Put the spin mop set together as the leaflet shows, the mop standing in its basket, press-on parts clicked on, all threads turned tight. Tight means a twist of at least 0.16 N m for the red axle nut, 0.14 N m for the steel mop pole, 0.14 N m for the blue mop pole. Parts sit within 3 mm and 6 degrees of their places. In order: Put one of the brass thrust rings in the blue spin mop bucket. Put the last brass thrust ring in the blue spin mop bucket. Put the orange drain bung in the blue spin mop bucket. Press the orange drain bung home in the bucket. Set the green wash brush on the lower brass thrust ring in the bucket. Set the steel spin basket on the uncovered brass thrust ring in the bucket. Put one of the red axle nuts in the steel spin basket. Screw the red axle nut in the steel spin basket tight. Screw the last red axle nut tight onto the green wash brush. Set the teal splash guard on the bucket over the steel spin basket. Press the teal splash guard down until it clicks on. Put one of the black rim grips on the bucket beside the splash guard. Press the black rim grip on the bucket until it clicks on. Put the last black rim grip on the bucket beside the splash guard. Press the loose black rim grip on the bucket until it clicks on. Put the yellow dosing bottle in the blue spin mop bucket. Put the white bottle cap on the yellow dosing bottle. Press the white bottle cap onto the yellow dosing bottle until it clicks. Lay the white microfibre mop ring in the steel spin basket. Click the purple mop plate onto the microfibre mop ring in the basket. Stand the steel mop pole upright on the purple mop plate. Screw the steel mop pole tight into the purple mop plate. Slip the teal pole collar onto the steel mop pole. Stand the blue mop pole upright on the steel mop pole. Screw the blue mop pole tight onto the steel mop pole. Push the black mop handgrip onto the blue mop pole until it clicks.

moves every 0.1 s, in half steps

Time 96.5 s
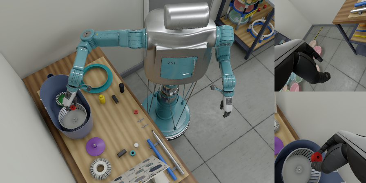C563 R397871416500600500444500417013t515528624i515567625m507544563e422831507 L623899419500600500483500599022t515479624i515428625m506457574e629875511

R475550498500442500500
R478556500499442502500
R480564502499442502500
R482572503500444500500
R483576504500452500500
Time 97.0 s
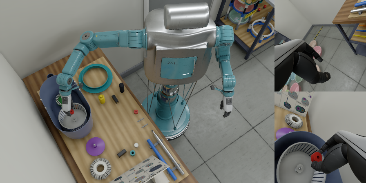C563 R391888416501600500492500400013t515528624i515567625m507544563e422831505 L623899419500600500483500599022t515479624i515428625m506457574e629875510

R487574501499466502500t503512497i502488497m500501500
R493570500499480502500
R497566501499490502500
R500550500
R500524500500498500500
